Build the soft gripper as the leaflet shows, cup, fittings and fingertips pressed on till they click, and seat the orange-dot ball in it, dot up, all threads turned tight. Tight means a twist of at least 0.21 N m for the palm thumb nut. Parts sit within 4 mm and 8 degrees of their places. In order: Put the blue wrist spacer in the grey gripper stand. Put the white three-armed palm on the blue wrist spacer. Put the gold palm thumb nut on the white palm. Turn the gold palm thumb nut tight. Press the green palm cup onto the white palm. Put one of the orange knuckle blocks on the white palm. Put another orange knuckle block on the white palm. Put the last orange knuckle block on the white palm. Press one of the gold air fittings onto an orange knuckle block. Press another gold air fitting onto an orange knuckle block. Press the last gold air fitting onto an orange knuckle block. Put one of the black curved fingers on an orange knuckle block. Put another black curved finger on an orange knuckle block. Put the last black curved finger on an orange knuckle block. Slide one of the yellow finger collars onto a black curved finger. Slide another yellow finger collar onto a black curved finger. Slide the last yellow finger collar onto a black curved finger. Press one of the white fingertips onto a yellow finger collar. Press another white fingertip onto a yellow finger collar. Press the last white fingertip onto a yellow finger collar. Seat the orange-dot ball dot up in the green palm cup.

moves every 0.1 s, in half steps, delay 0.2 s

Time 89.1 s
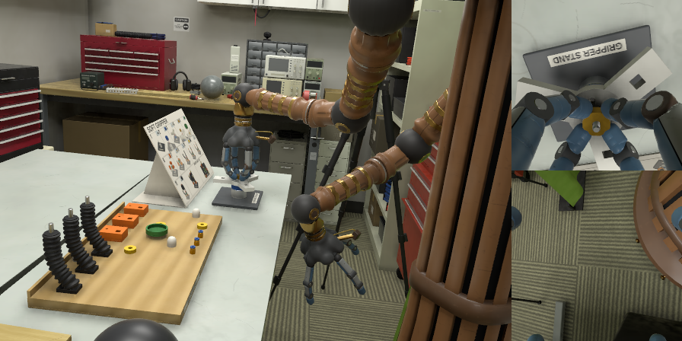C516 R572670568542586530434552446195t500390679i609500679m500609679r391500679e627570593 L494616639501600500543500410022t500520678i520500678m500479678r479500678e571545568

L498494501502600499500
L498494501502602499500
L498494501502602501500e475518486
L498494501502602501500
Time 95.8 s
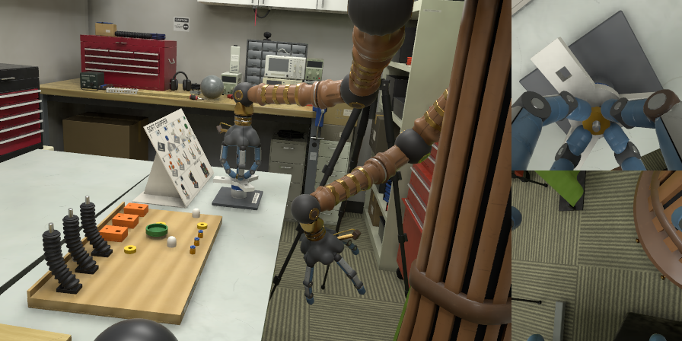C516 R572670568542586530434552446195t500390679i609500679m500609679r391500679e627570593 L494616640500600500491500600023t500520677i520499676m498477677r478502677e577529578

L499496496500596500500
L497496497501598502500m503527483r529495482
L497496497501600502500
L498496499500600500500e483520490
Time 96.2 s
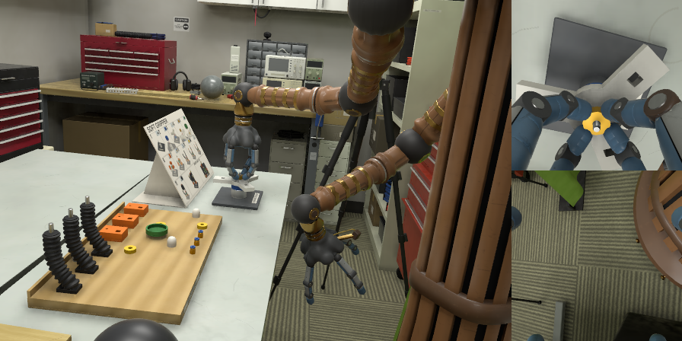C516 R573670568542586530434552446195t500390679i609500679m500609679r391500679e627570593 L494616640500600500560500580023t500520676i520499676m499478677r478502677e576534575

L498496499500600500500r528494482
L498496499502600499500
L495496497502600499500e478520488
L496496499500600500500
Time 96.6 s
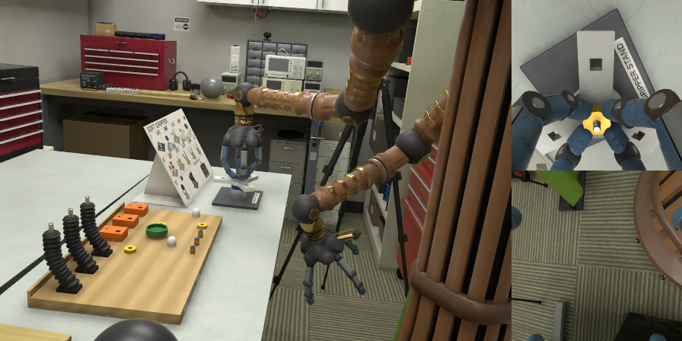C516 R572670568542586530434552446195t500390679i609500679m500609679r391500679e627570593 L494616640500600500600500507023t500521677i520500676m499478677r478502677e574540572

L496496499501600502500i476502485m503526484r528493482
L496496499502600501500
L496496499502600499500e478518488
L496496499500600500500
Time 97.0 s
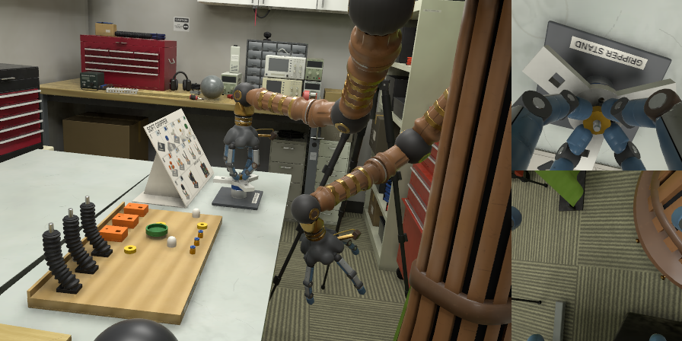C516 R573670568542585530434552446195t500390679i609500679m500609679r391500679e627570592 L494616640500600500576500435023t500521677i521501676m499479677r478502677e570546568

L498496501500600500500
L498496501502600499500
L498496501502600499500e478514488
L498496501502600501500
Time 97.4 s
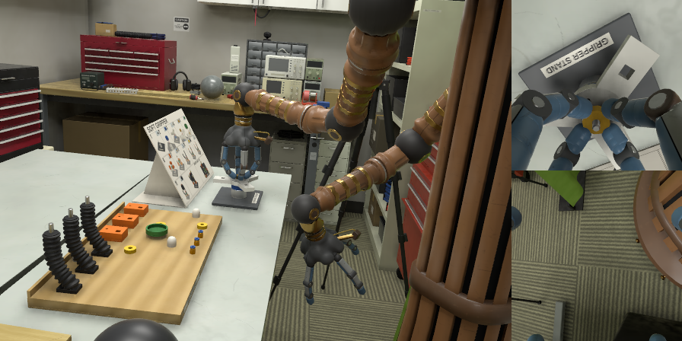C516 R572670568542586530434552446195t500390679i609500679m500609679r391500679e627570593 L494616640500600499510499401023t500521677i521501677m501478677r479501677e566551564

L498496501502600501500i474501484m500526484r526494483
L498496501502600499500e473514487
L498496501502600499500
L500496500500602500500
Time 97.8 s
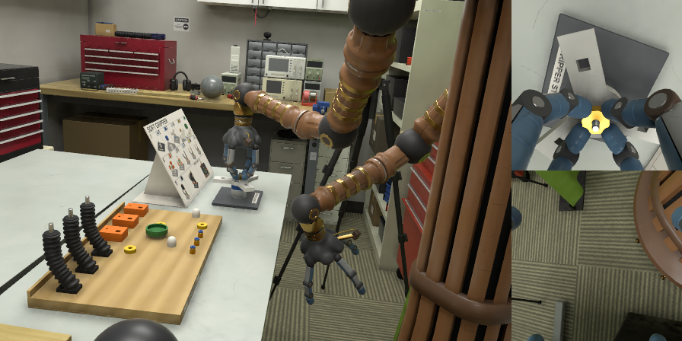C516 R572670568542585530434552446195t500390679i609500679m500609679r391500679e627570593 L494616640500600500438500421023t500521677i522501677m502478677r479500677e561556560

L499496498501602502500m498527483r526496483e476510488
L499496498502600499500
L499496498502598499500
L499496498502596499500e474506491
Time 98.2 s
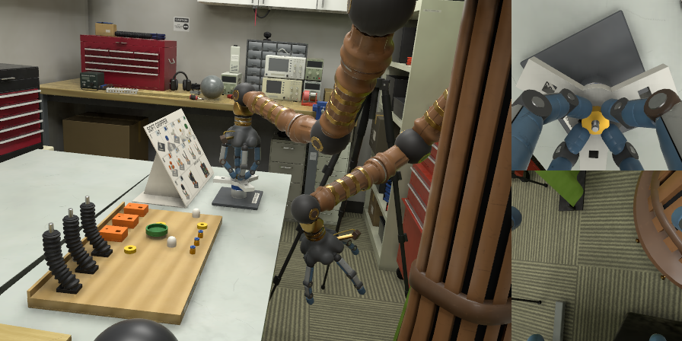C516 R572670568542585530434552446195t500390679i609500679m500609679r391500679e627570593 L494616640500600499401500488023t500520676i521501677m502478677r479500677e556559557

L499496498502566499500
hold
L499496498500504500500
hold
